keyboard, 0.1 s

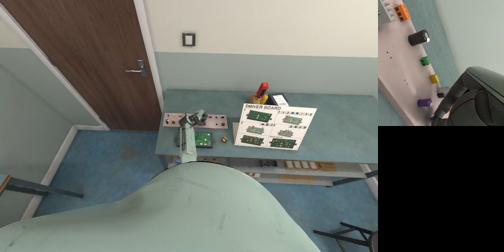R 112 901 607, 57 82 1, 7 -7 99, 0, tips 20 47 148, 22 67 150, 8 52 81, -14 49 72. Base. Camera 936, 0 84 54, 100 0 0

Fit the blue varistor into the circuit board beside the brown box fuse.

> a5 r8 s5 ring 0 1 -2
